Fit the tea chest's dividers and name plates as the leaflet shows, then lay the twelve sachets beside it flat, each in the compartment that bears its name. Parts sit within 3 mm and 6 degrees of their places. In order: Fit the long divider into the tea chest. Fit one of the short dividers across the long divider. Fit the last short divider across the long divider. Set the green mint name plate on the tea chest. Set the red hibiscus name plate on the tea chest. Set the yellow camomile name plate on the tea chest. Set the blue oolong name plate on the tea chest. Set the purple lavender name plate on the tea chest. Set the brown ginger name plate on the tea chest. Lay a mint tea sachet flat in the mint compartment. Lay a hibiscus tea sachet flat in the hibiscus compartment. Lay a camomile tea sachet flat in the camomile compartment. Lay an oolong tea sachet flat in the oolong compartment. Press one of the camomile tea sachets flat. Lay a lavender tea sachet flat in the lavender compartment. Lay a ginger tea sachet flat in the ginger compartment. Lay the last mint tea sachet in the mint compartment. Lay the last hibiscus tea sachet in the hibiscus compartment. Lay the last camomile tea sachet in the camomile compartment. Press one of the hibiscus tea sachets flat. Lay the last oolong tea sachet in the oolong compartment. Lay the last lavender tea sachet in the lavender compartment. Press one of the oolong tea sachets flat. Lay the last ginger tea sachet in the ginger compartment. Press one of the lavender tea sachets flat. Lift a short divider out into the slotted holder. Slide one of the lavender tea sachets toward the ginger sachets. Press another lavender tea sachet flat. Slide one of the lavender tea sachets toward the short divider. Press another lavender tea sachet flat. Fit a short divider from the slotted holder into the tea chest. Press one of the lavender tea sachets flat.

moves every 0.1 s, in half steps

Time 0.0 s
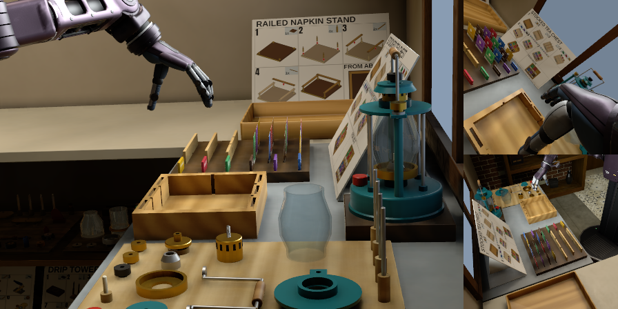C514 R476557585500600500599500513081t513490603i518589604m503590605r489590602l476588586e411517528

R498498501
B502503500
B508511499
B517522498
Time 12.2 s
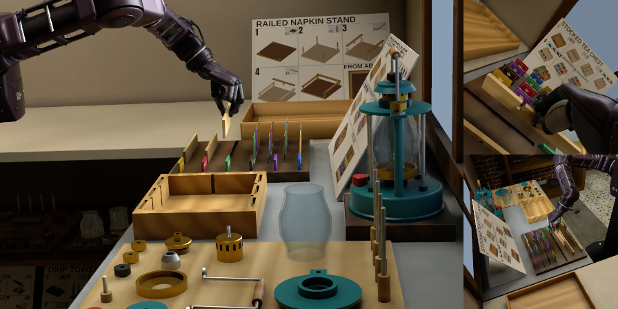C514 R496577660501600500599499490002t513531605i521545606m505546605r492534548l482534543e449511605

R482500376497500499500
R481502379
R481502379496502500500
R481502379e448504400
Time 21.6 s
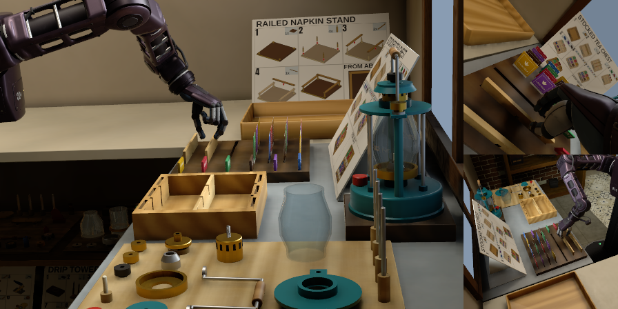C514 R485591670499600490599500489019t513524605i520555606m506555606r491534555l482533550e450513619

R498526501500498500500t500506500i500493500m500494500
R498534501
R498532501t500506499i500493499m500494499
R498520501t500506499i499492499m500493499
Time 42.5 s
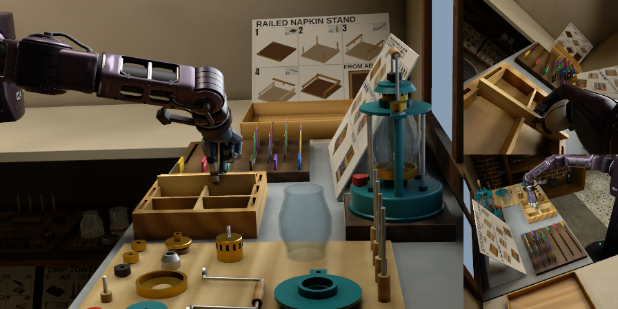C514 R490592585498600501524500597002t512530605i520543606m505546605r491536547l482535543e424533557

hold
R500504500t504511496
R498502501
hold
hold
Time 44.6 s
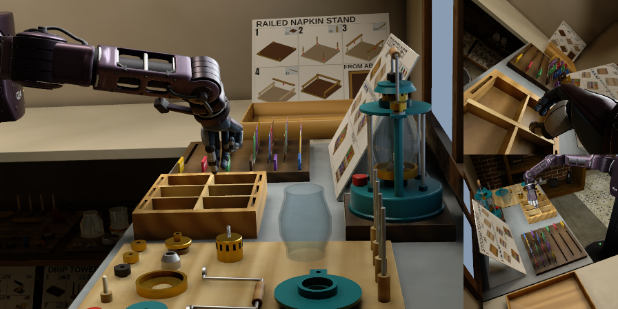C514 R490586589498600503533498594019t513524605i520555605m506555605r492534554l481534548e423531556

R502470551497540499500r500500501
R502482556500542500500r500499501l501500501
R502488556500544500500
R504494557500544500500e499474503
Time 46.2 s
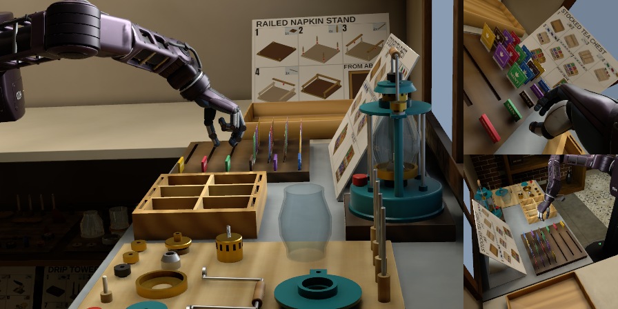C514 R494585629500600500599500512019t513524605i520555605m506555605r492533556l482533550e435521570

R504518554500542500500e547500565
R503526546500536500500
R503530534499526498500
R500522519500514500500
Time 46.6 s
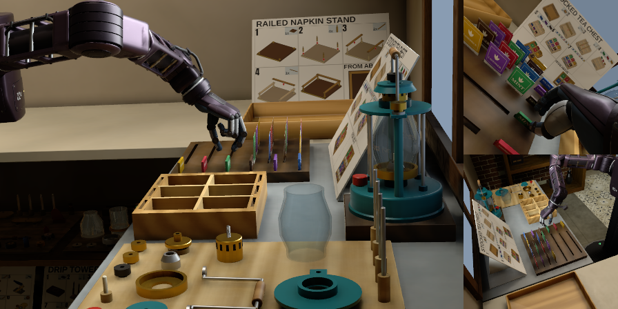C514 R495590636500600500600500492019t513524605i520555605m506555605r492533556l482533550e443522581

R498510508
hold
hold
hold
R500512500
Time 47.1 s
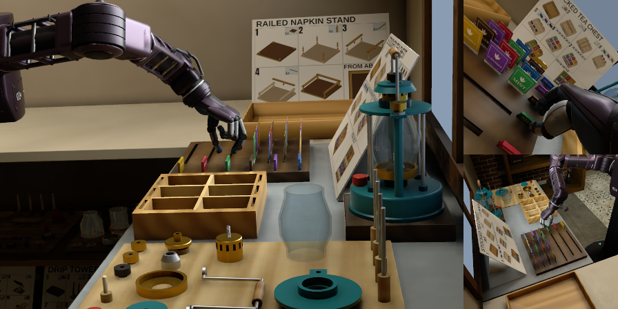C514 R495591637500600500599500490019t513524605i520555605m506555605r492533556l482533550e444523582

R500524500t500506500i500496500m500494500
R499534498
R498532501500502500500t500506500i500495500m500494500
R498520501t500506500i500495500m500494500
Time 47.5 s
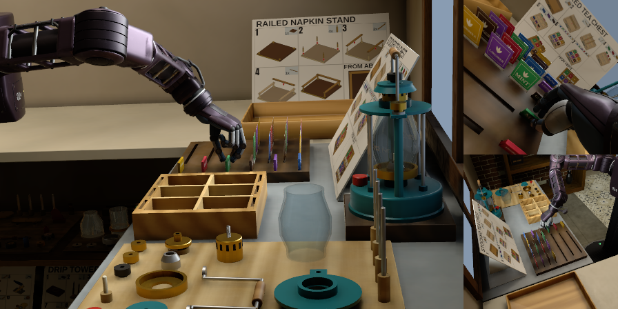C514 R495597637500600500599500490009t513529605i520551605m506549606r492533556l482533550e444526582

R498508501t500505500i500495500m500494500
Rt500506500i500495500m500494500
Rt500501499i500495500m499499499
hold
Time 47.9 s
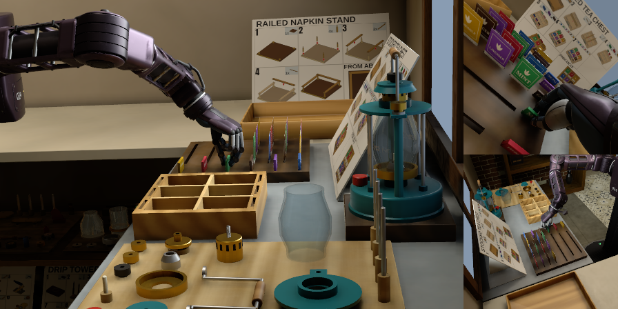C514 R495598637500600500599500489002t513531606i521546606m506546607r492533556l482533550e444527582

R498498501t500509497i499498499m499495498r500500499l501500499
R498484501t501513496i498498498m500493497r500500497l501500498
R499468498m500494498
R505454482497500499500t501511497i499496499l501500498e487472484
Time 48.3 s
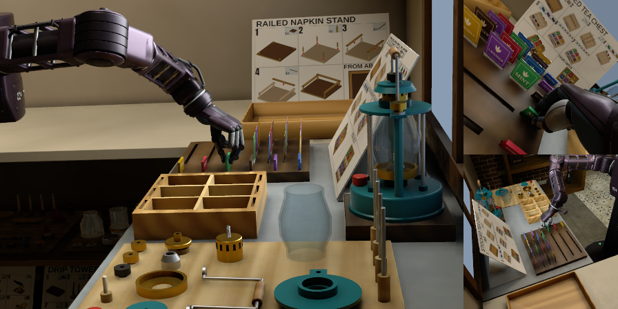C514 R495595637500600500599500489001t513533605i520547605m506546606r492533554l482533549e444525582

R513452461i499496499r500500498l500500498e480470473
R522454434496500500500i499495498r500500498e471470462
R527464413496500500500
R532472398494502502500t500510497r500500498l500500498
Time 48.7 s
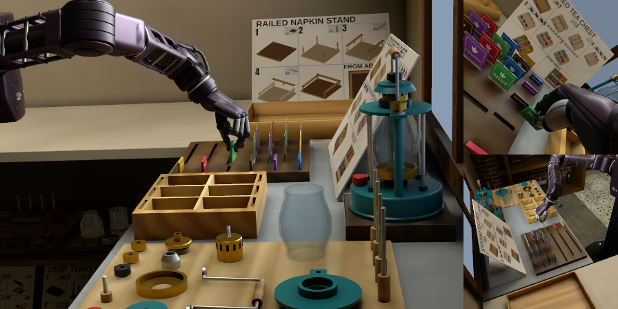C514 R499587625500600498599500489001t513533605i520547605m506546606r492533552l482533547e439520576

R533480396493502500500
R534484397493502500500
R531490404494500499500e475502469
R530494407496500500500r500501499l500501499e478504474
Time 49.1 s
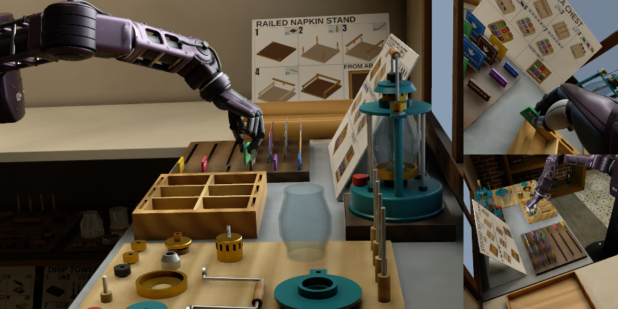C514 R506584606499600494599500488001t513533605i520547605m506546606r492533550l482533545e433521568

R527498413494500499500e483502480
R520508432496502500500
R512512456
R506512480497500499500r500501499l500501499
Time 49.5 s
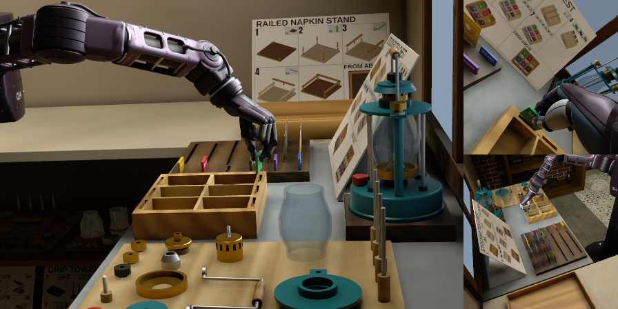C514 R510585592499600492599500488001t513533605i520547605m506546606r492534549l482534544e431522565

hold
hold
hold
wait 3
R498498504
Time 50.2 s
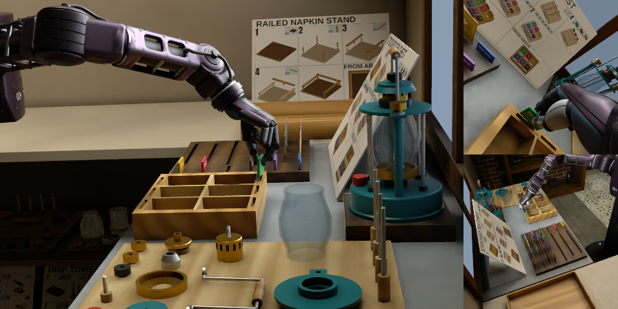C514 R510586591499600491599500488001t513533605i520547605m506546606r492535548l482535543e431523565

hold
hold
hold
R497498502496492498500t499510497
R495500503493486497500
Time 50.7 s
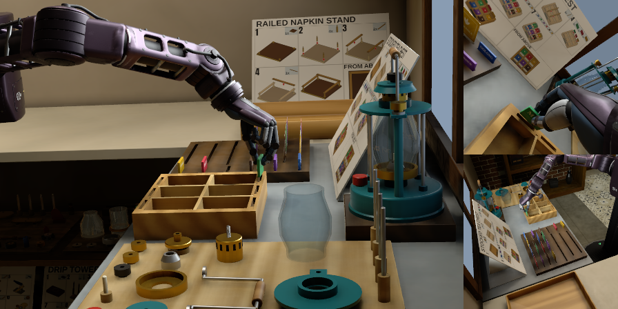C514 R510586591500599490600499491001t512533605i520547605m506546606r492535548l482535543e431523565

R494504502493486497500
R495506503
R498508501
R498506501
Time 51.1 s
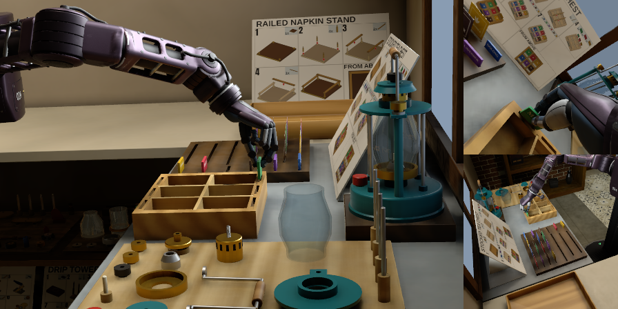C514 R510588591501599488600498496001t512533605i520547605m506546606r492535548l482535543e431523564

R499504503
R500502504
R499502506503500501500
R496504505506500498500
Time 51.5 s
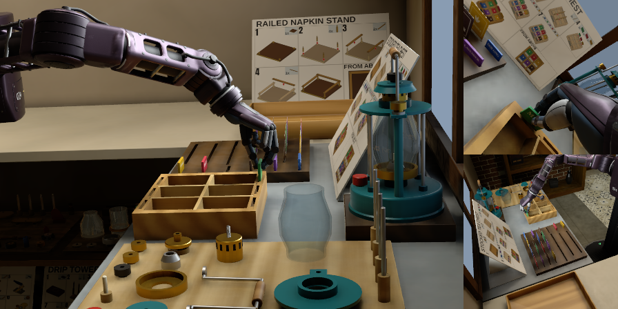C514 R510588592501599489600498495001t512533605i520547605m506546606r492535548l482535543e431524565

R496506500511500498500
R498510497512500497500
R500512496511500498500
R499512498
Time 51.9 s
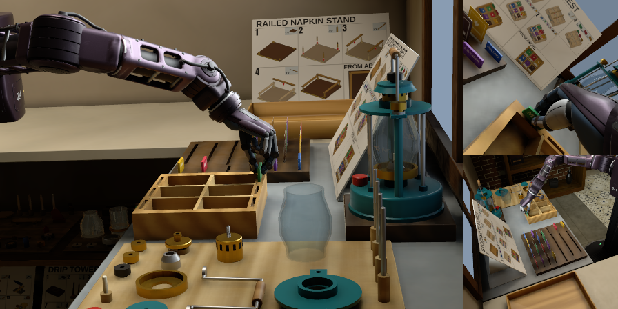C514 R510591591503600496600497495001t512533605i520547605m506546606r492535548l482535543e430526563

R497506499
hold
hold
R498500501
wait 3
R498502501
hold
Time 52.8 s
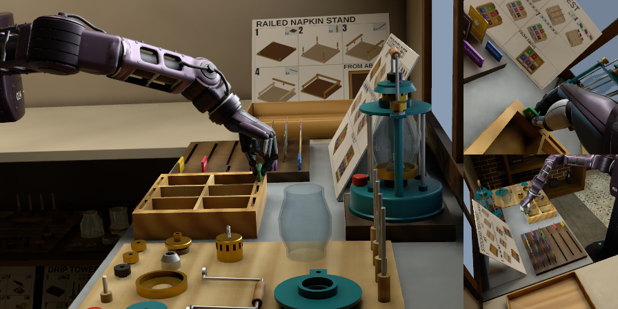C514 R510591591503600496600497495001t512533605i520547605m506546606r492535548l482535543e429526563

hold
R498500501t500508497i500497499m500495498
Rt500503499i500499499m500498499
Rt500499500i500501500m500501500
Rt500497500i500503500m500503500
R498498501t500495500i500505500m500505500
R498492501t500490499i500510500m499510499r500500502l500500501
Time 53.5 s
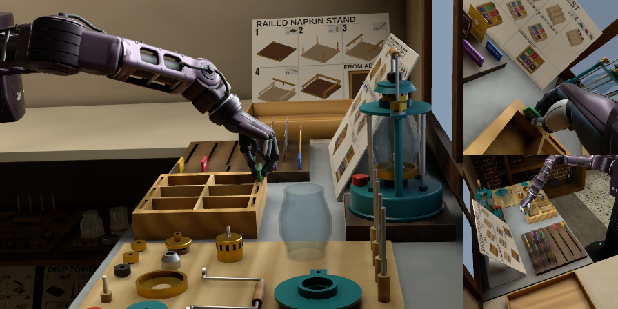C514 R510591591503600496600497495005t512530605i520549605m506548606r492535548l482535543e429526563

R498476501t500493499i500506500m499507499r500500503l501498505
R496462505t500496499i500502500r500499503
R489446519r500500502l500499502
R479440537501502502500r500500502l500500501
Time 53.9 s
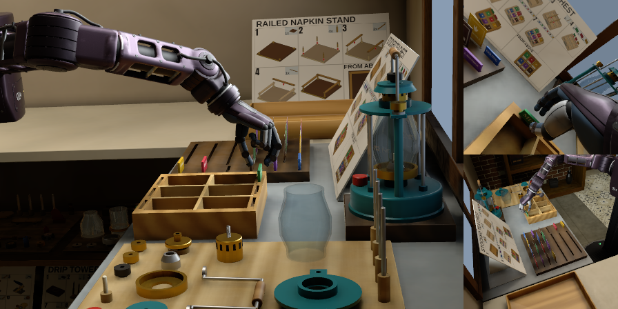C514 R510587591503600496600497495019t512523604i520555605m505555605r492534551l482533548e428524562

R465452563t500501500m500499500l500500502e498472504
R452474584501502502500l500500501e504474509
R445496595501504502500r500500502l500500501e513482516
R443506596504504502500l500500501e519490521
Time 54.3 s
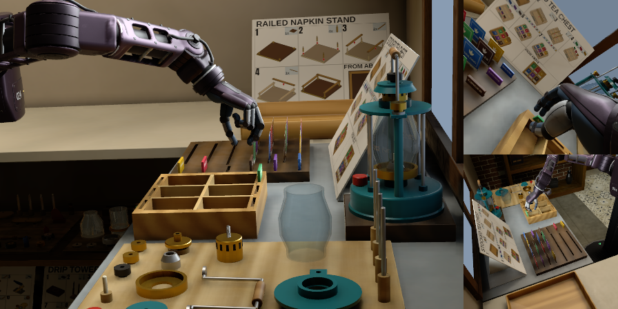C514 R501579605502600497600498493018t512524604i520554605m505554605r492535553l482533549e429519563

R444514598504504502500
R445518595r500499501
R447520591502502503500
R449524587502502503500
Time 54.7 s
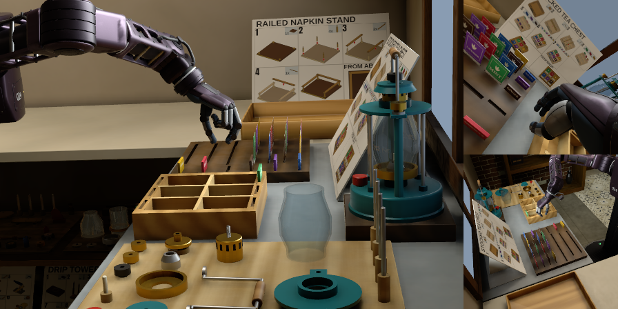C514 R491583623501600498600499491018t512524604i520554605m505554605r492534555l482533550e434519569

R455528581504502502500e536506546
R458534572503502501500e535508547
R469536551
R480534532501502502500
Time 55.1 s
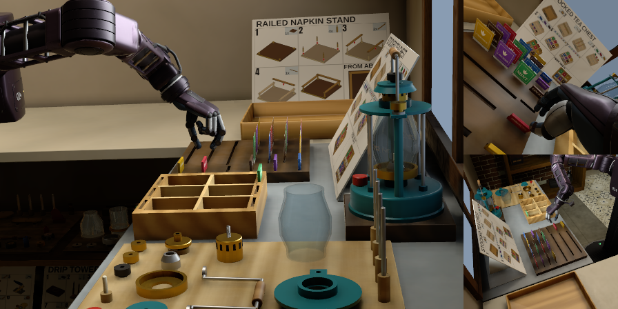C514 R483589637500600500599500490018t512524604i520554605m505554605r492534555l482533550e441521578

R493522514
R497510507
hold
hold
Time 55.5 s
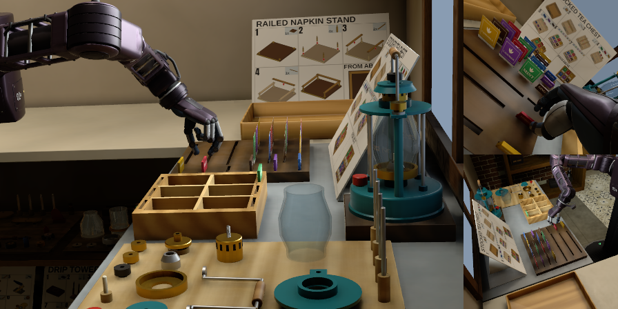C514 R483592638499600500599501489018t512524604i520554605m505554605r492534555l482533550e442522580

R498510501
R498522501499500498500t500504500i500496500m500495500
R498530501
R498528501t500504500i500496500m500495500
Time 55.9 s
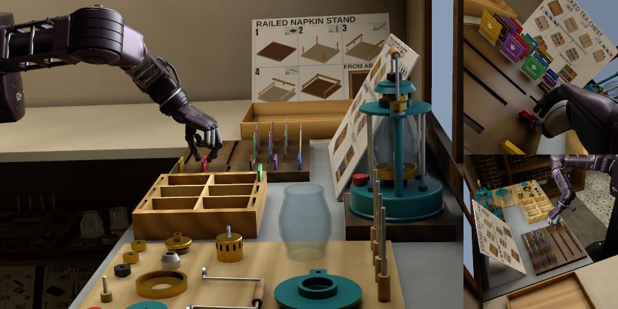C514 R483596638500600500599500489011t513527604i520551605m505550605r492534555l482533550e443524580

R497520502t500504500i500496500m500495500
Rt500504500i500496500m500495500
Rt500504500i500496500m500495500
Rt500504500i500495500m500495500
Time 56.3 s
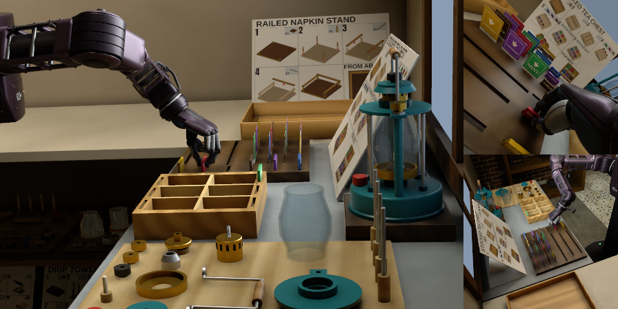C514 R482598638500600500599500489004t513530605i520547605m505546606r492534555l482533550e443526580

Rt500499500i500495500m500500499
R498496501t500502499i500498500m500498499
R500484500t501508498i499499499m500496498r500500499
R502468496t501511497i499499499m500495498r500500497l501500498
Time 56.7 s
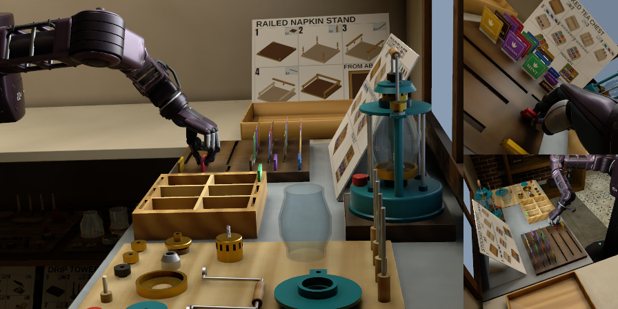C514 R483596638500600500599500489002t513531605i520545606m505545606r492534555l482533550e443526580

R510454475i499498499e480468477
R519450448497500499500i499496498
R529454419r500500498l500500498
R535460403496500500500r500500498
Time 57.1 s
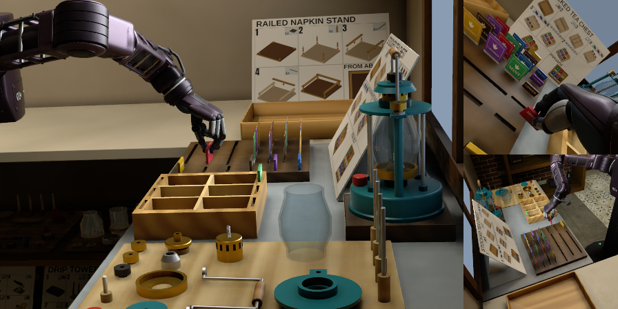C514 R487588627500600499599500489001t513532605i520546605m505545606r492534552l482533547e438521573

R540464396496500500500
R542466395496500500500m499495498r500501498l500500498e451490450
R542468395494502499500
R542468392494502499500
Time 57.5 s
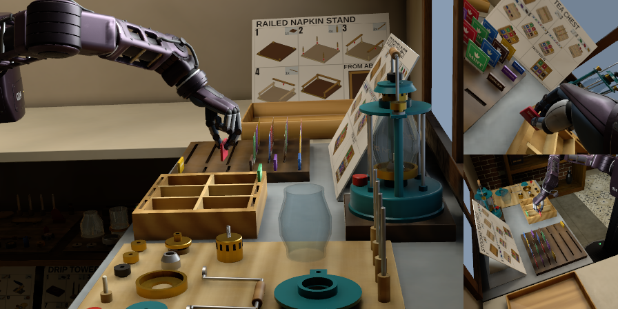C514 R495582607500600496599500489001t513532605i520546605m505545606r492534549l482533545e429519563

R541470393
R541472393496500500500r499501499l500501499
R540480396494500499500e479502482
R539490401494500499500e487510487
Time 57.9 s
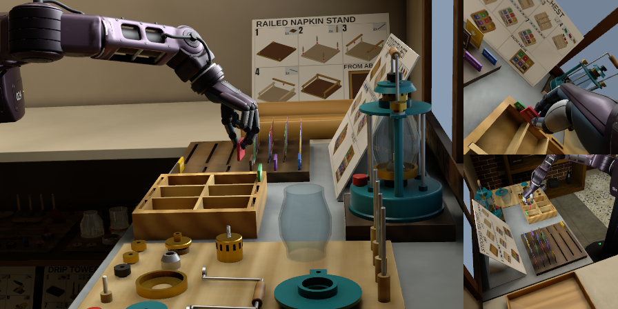C514 R503577586499600494599500489001t513532605i520546605m505545606r491535549l482534544e423520558

R534512412e494524490
R527534428496502500500
R516546451
R509544477
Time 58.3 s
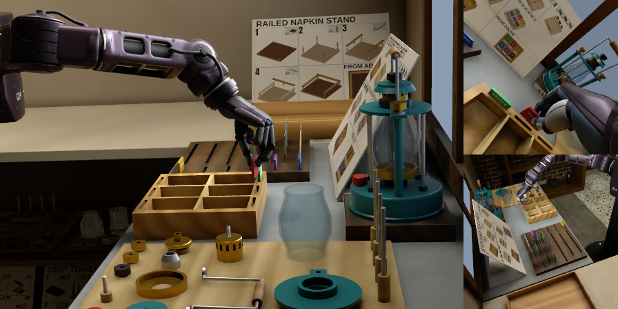C514 R508582574499600492599500488001t513532605i520546605m505545606r491535549l482534544e423524557

R501528494
hold
R498500501t500508497m500495497l500501500
hold
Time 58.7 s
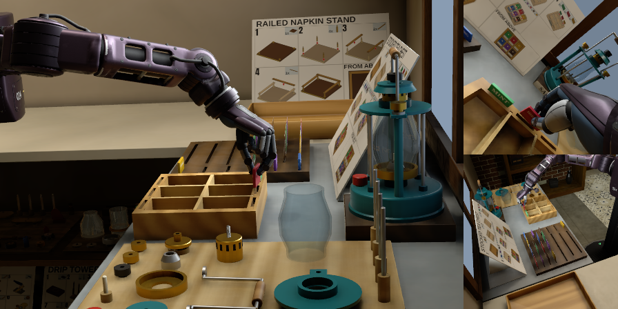C514 R508586573499600491599500488001t513531605i520546605m505544606r491535549l482534544e423526557

hold
R498502504496490498500
R496504505492482498500
R495506503492484498500
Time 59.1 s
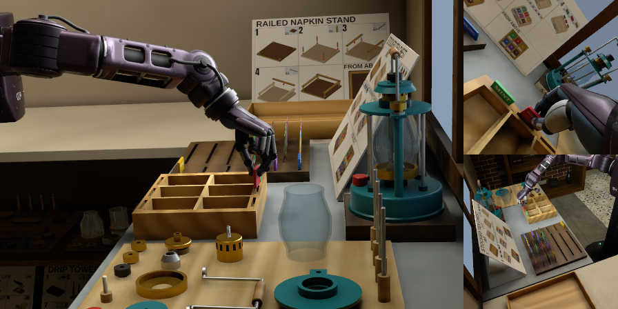C514 R508587573501599488600499495001t513531604i520546605m505544605r491535548l482535544e423526557

R497506502497492499500
R498508501
R499506503
R500504504
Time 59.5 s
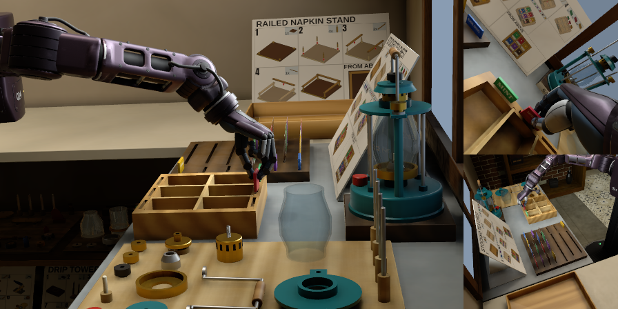C514 R508588573501599488600499497001t513531604i520546605m505544605r491535548l482535544e423527557

R502502506
R499502506503500501500
R496504505506500498500
R496508500511500498500
